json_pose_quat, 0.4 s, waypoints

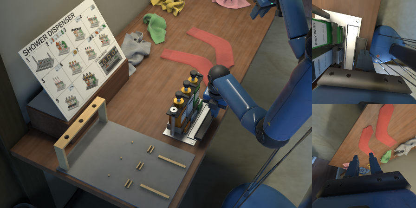R 347 -436 1121, 33 -27 -90, 64 77 0, 32. L 366 -78 859, -1 -15 -99, -100 1 1, 2. Base. Camera 137 928 1910, 31 -63 -71, -89 -45 1
{"right": {"position": [0.347, -0.436, 1.121], "rotation": [0.206, 0.330, 0.918, -0.076], "gripper": 0.032}, "left": {"position": [0.366, -0.078, 0.859], "rotation": [0.058, 0.703, -0.707, 0.049], "gripper": 0.002}, "base": [0.000, 0.000, 0.000]}

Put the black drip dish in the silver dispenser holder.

{"left": {"position": [0.395, -0.106, 0.852], "rotation": [0.057, 0.703, -0.707, 0.051], "gripper": 0.000}}
